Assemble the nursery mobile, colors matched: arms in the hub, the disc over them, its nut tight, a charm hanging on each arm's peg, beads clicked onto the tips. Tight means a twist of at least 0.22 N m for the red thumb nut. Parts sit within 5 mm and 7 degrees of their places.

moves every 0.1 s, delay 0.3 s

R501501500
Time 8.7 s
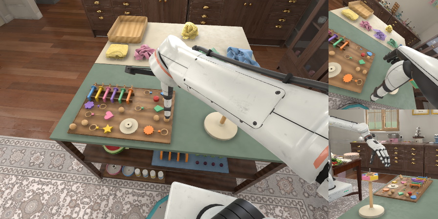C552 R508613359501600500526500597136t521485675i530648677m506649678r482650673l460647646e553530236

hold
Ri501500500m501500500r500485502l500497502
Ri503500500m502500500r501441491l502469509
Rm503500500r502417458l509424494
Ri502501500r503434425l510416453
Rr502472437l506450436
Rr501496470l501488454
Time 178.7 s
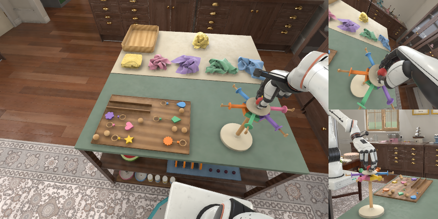C552 R600623360500600501547499588024t521545676i534591677m508589677r486561580l469560572e537529243

R499504499499523500500
R499504499499525500500
R500504499498531500500
R500504499498535500500
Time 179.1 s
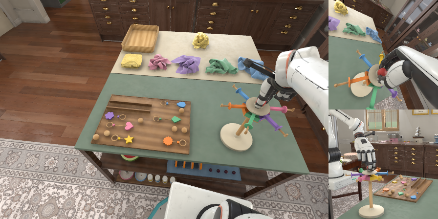C552 R600623360499600501575499567023t521545676i534591677m508589677r486561580l469560572e538529242

R500504499498539500500
R500504499498544501500
R500504500498549501500
R500504500498552501500
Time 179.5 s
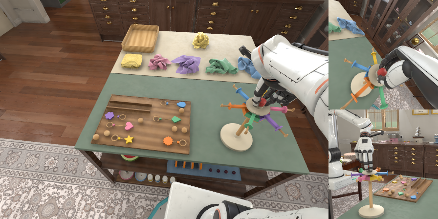C552 R600623360500600502597499525023t522545676i534591677m508589677r486561580l469560572e542528248

R500504500498553501500
R500504500498554502500
R500504500498554502500
R500504500499556502500
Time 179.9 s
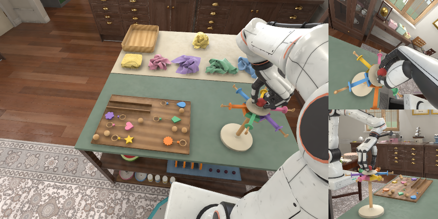C552 R600623360501600502588500452024t522545676i534591677m508589677r486561580l469560572e547530269

R500504499499555502500
R500503499500555503500
R500503499500554503500
R500503499500552502500
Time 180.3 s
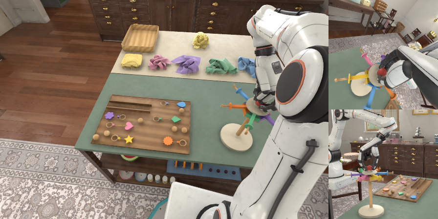C552 R600623360502600501524500403024t522545676i534591677m508589677r486561580l469560572e554538291

R500503499500549502500
R500502499501547502500
R500502498501544502500
R499502498501537501500
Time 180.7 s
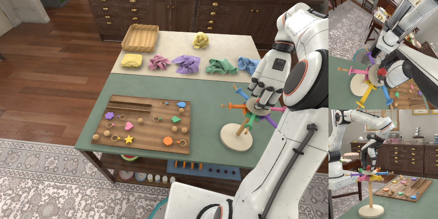C552 R600624360502600500447501415023t522545676i534591677m508589677r486561580l469560572e565545299

R499502499502529501500
R499502499502518501500
hold
hold
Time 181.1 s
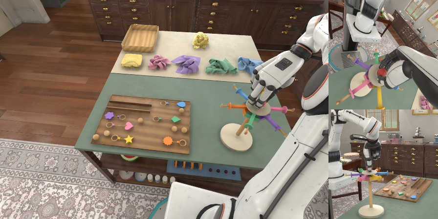C552 R600624360501600499408500461023t522545676i534590677m508588677r486561580l469560572e571544295

hold
R498501499t501513496m500495498
Rt500506498i499497499m500498499
R498500499500499500500t500499500i500501500m500501500
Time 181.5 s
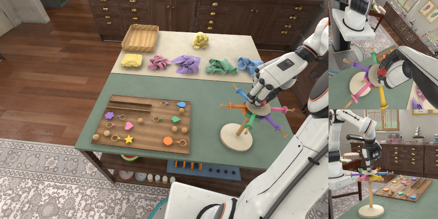C552 R601624360500600500404500471023t522545676i534590677m508588677r486561580l469560572e571542292

R499500499500497500500
R499500500500487500500t500499500i500502500m500502500
R499501500501475500500t500499500i500502500m500503500
R498502500500466499500t500497500i500504500m500504500
R499502499500460499500t500497500i500503500
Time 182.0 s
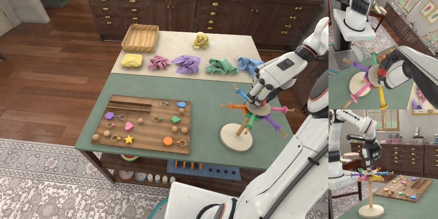C552 R600624360500600500405500469027t522542676i534592677m508589677r486561580l469560572e571542292

R499502500499454499500t500497500i500501500
R499501499499449498500t500498500m500502500r500499502l501498503
R498502499499446498500t500498500r501495505l500498504
R498501498499445498500i500501500r500497508l501497508
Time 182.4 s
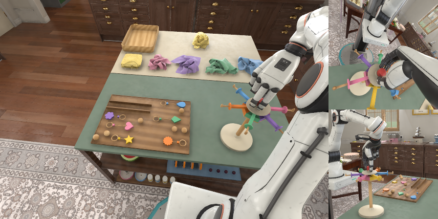C552 R600624360500600502430501429034t522540676i534595677m508594677r486561580l469560572e568544297

R499501498499445498500i500501501m500501501r500499505l500499505
R499500498499444498500r500500503l500500504
R500500498500443498500r500500503l501500502
R500500498500444498500l501500502
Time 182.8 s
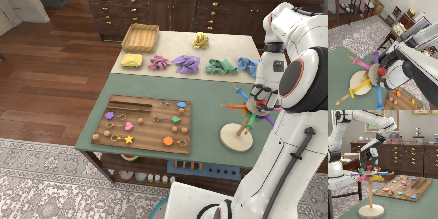C552 R600624360499600501503501400037t522537676i534595677m508596677r486557585l469557577e559541296

R500500498501445498500r500500503l501500502
R500499498501446499500r500500503l500500502
R499499498501447499500r500500503l500499502
R500499498502448499500
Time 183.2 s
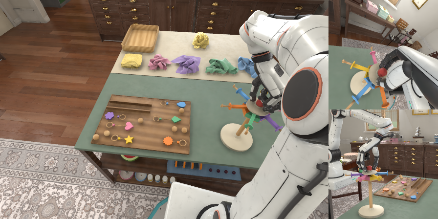C552 R600624360499600500577500436038t522537676i534596678m508596678r486557590l469556582e549533280

R500500498502452499500l501499501
R500499498503461499500
R500499499503467499500
R500499499502470500500
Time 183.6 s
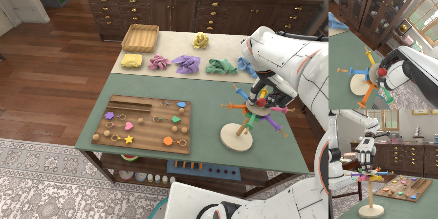C552 R600624360499600499599501512038t522537676i534596678m508596678r486557593l469556584e544528256

R501500499502473500500
R501500499502478500500
R501500499502480500500
R501500500502480500500
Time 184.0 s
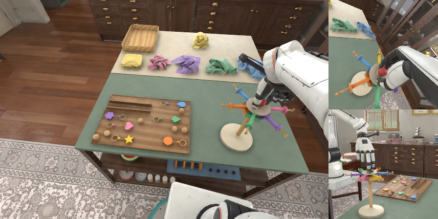C552 R599624360500600499582501557038t522537676i534596678m508596678r486557594l470555585e540529244

R502499500501480500500
R501499500501481500500
R501500500501481500500
R501501499501480500500
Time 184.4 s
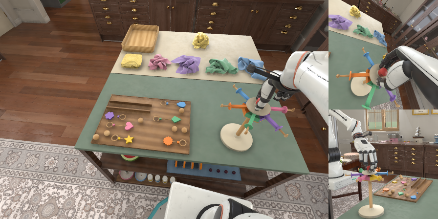C552 R599624359500600499558501581038t522537676i534596678m508596678r486557594l470555585e538529243

R501501500501480500500
R501500500501478501500
R501500500501475501500
R501500500501473501500
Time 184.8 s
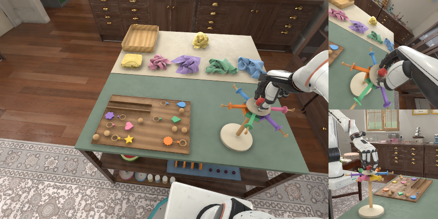C552 R600624359501600499528500596038t522537676i534596678m508596678r486557594l470555585e538529245

R501500500501471501500
R501501500500466500500
R502501500500463500500
R502501500499460501500
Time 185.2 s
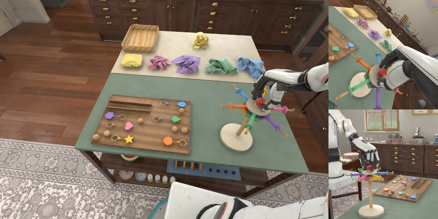C552 R600623359501600500492500600038t522537676i534596678m508596678r486557594l470555585e542528252

R501501500499455501500
R500502501499452501500
R500502500498455501500
R501502500498461501500
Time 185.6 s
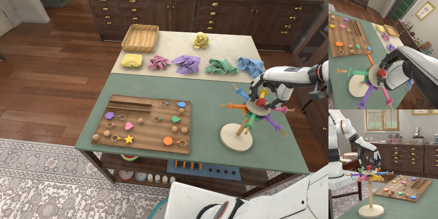C552 R600623359502600501447500585038t522537676i534596678m508596678r486557594l470555585e554529264

R500502500498471501500
R500501500498481500500
hold
hold
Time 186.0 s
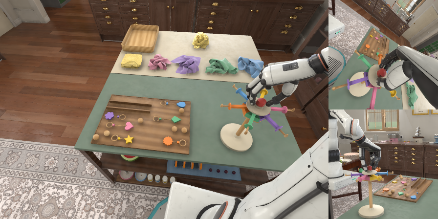C552 R600623359501600502403500526038t522537676i534596678m508596678r486557594l470555585e566535279

R500501499499500500500
hold
hold
Rt500503501i500494500m501495500
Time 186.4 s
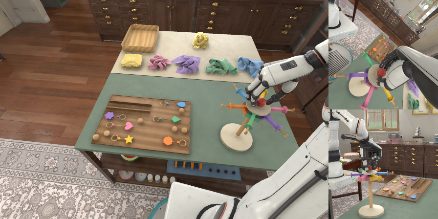C552 R600623360501600501400500509038t522537676i534596678m508596678r486557594l470555585e569538284

R499501498
Rt500504500i500494500m500495500
Ri500498499m500499499
Rt500509498i499496499m500496499r500500498l500501498
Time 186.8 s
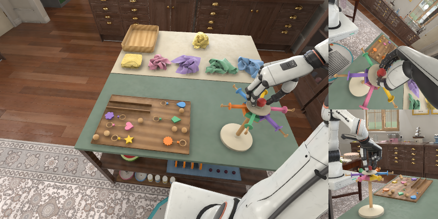C552 R600623360501600500400501509036t522538676i534595678m509595678r486557594l470555585e569538284

Rt501516496i499493498m500494498r500500496l501500496
Rt501519495i499491498m499493498r500500496l501501496
Ri499491497m499493497r500500496l501501496
Rt501516496i499492498m500494498r500500496l501501496
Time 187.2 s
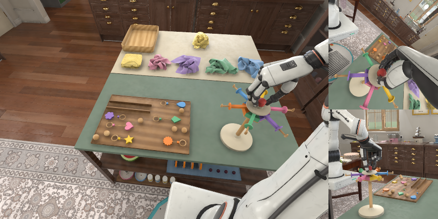C552 R600624360501600500400501509027t521541677i534589678m509589677r486557592l470556584e569538284

R499500498t501514496m500495498r500500496
Rt501513497i499494499m500496499r499501496l500501497
Rr499501496l500500497
Rt501512497i499494498r500501496l500501497
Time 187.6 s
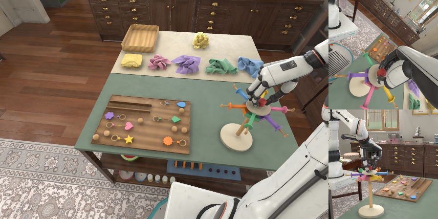C552 R600624359501600500400501509025t521542677i534588678m509588677r487557587l471557578e569538284

Rt501510498i499495499m500497499r500501497l500501497
Rt501509498i499496499m500498499r500502498
R500501499500504500500t501507498i499497499l500501498
R500501498500516500500r499502499l500501499
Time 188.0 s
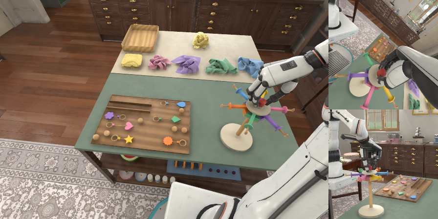C552 R600624359501600500400500509025t521542677i534588678m509588677r486558582l470558574e569538283

R500501498500529501500t501506499r499502500l500500501
R499502498501541500500t502508498i499495499
R499502498501548500500t503512497i499494498m500495498l501500500
R499501498501548500500r500501499
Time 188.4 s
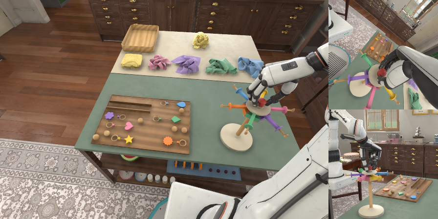C552 R600624359500600500402500519026t521542676i534588678m509589677r486559580l469559572e568537281

R499502498501546500500
R499502498502542499500t503513497i499494498l500500499
R498502498502537499500t503514497i499493498m500494498
R498502498501534499500
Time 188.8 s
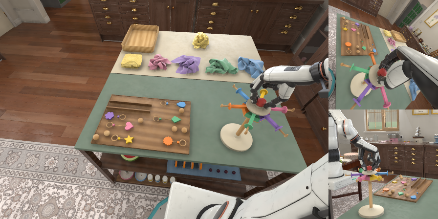C552 R600624359499600498442501581025t521542676i534588678m509589677r486561580l469559573e557531267

R498502498501531499500
R498502498501527499500t503513497m499494498
R498503498500524499500t503512497
R498503498500522499500t503511497i499494498
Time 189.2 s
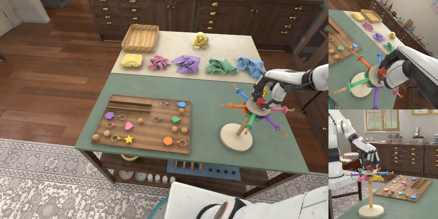C552 R600624359499600500494500600025t521543676i534588678m509589677r486561580l469559572e544528254

R498503498500521499500
R499503498500520500500m500495498
R499503499499519500500i499492498m500494498
R499503499499519500500t502512497m500493498
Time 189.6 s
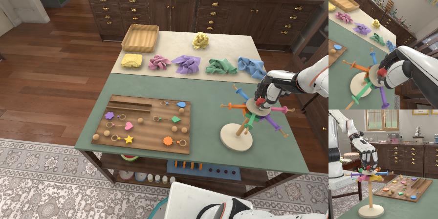C552 R600624359500600500530500596025t521543676i534589678m509589677r486561580l469559572e538529246

R499503499499519499500t502513497i498491498
R499503499499520499500
R499504499499521500500
R499504499499522500500t502512497i499492498
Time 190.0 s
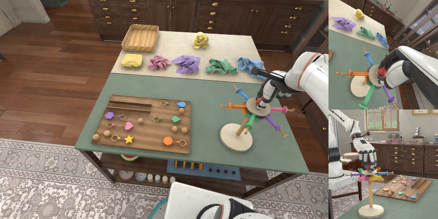C552 R600624359499600501556500583025t521543676i534589678m509589677r486561580l469559572e537529243

R499504498499524500500t502510497i499493498m500494498
R499504499499530500500t502510498
R499504499498535500500t502509498m500495498
R499504499498539500500
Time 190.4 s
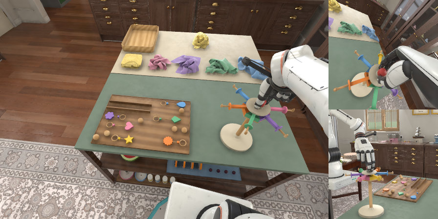C552 R600623359500600501579499561025t521543676i534589678m509589677r486561580l469559572e539529243

R499504500498544501500
R499504500498548501500
R499504500498552501500
R499504500498553501500
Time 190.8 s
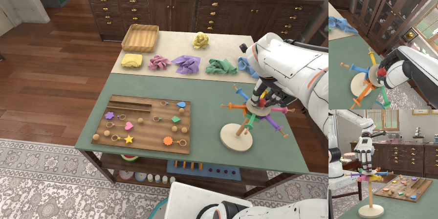C552 R600623359500600502599499511025t522543676i534589678m509589677r486561580l469559572e543528252

R500504500498554502500
R500504500498554502500
R500504500498555502500
R500503500499556502500
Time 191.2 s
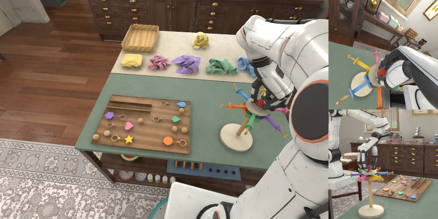C552 R600623360501600502584500445025t522542676i534588678m509589677r486561580l469559572e548531274

R500503500500555502500
R501503500500555503500
R501503500500553503500
R500502500500549502500
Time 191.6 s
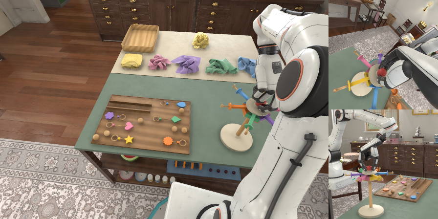C552 R600624359502600501506501400025t522542676i534588678m509589677r486561580l469559572e557540294

R500502499501546502500
R500502499501544502500
R500501499501538501500
R500501499501530501500
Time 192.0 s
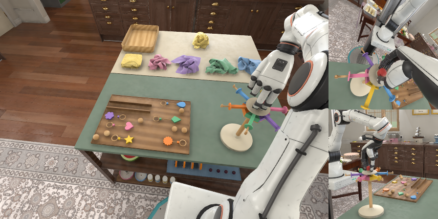C552 R600624360501600499434500425025t522542676i534588678m509589677r486561580l469559572e567545299

R500501499502519501500
R500501499502508501500
hold
hold
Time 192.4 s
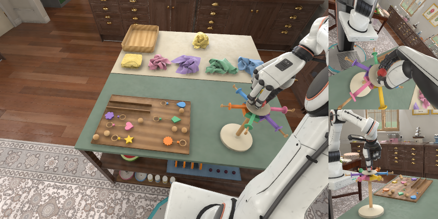C552 R600624359501600499405500468025t522542676i534588678m509589677r486561580l469559572e571543293

Rt501508498i499496499m500496499
R500500499501499500500t500502500i500499500m500499500
Rt500499500i500501500m500501500
R499500499500497500500t500498500i500501500m500501500
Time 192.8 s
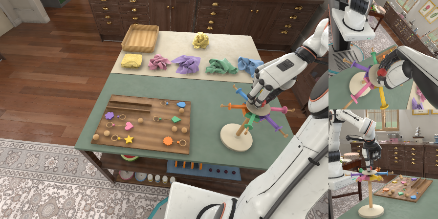C552 R600624359500600500404500471025t522542676i534588678m509589677r486561580l469559572e571542291

R499500499500487500500t500498500i500502500m500502500
R499501500500475499500t500498500i500502500m500502500
R499502500500466499500t500496500i500506500m500505500r500499502l500499502
R499502500499460499500r500496505l501498505
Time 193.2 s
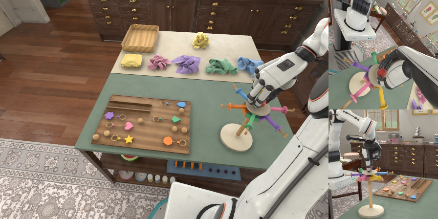C552 R600624359500600501406500466029t522540677i534590678m509591678r486561580l469559572e571542292

R499502500499454499500t500498500m500503500r500496506
R498502499499448498500i499501500r500498508l501498507
R498501498499446498500r500500506l500500505
R498501498499444498500r500501505l500500504
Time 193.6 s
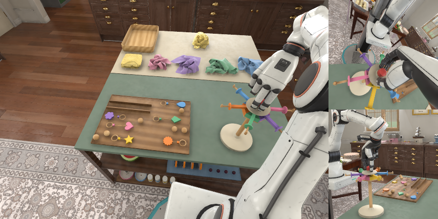C552 R600624360500600502437501422038t521536677i534596678m509596678r486558584l469557576e568544297

R499501498499445498500r500500503l501500502
R499500498500444498500r500500503l501500502
R500500498500445498500l501500502
R500500498500445498500l500499502
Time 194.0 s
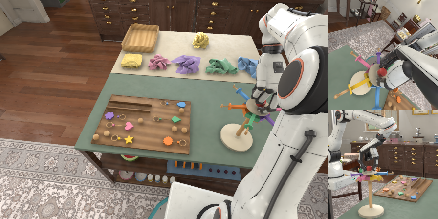C552 R600624360499600501515501401039t521536677i533596678m509596678r486558591l469557582e559541296

R500500498500444498500
R499499498501446498500
R499500498502447499500l501500500
R500500498502448499500
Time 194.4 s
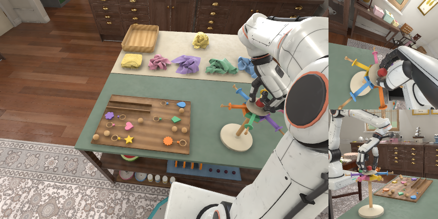C552 R600624360499600500584500445039t521536677i533596678m509596678r486557594l469556584e549532279

R500499498502452499500
R500499499502460499500
R500499499502467499500
R500500499502471500500
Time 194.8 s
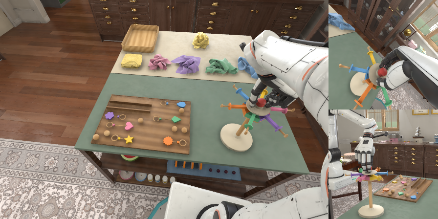C552 R600624360499600499598501521039t521536677i533596678m509596678r486557594l470556585e544528255

R500500499502475500500
R501499499502478500500
R501499499502480500500
R501500500502480500500
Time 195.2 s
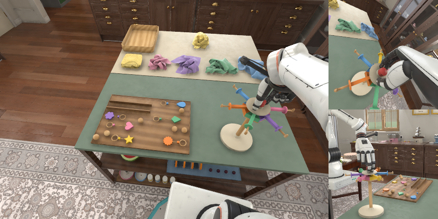C552 R599624359500600498578501562039t521536677i533596678m509596678r486557594l470556585e540529244

R501500500502481500500
R501500500501481500500
R501500500501481500500
R501500500501480501500
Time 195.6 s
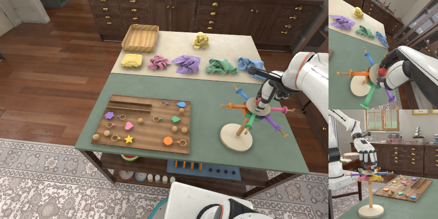C552 R599624359501600499552500586039t521536677i533596678m509596678r486557594l470556585e538529242

R501500499501479501500
R501500500501478501500
R501500501501476500500
R501501500501475500500
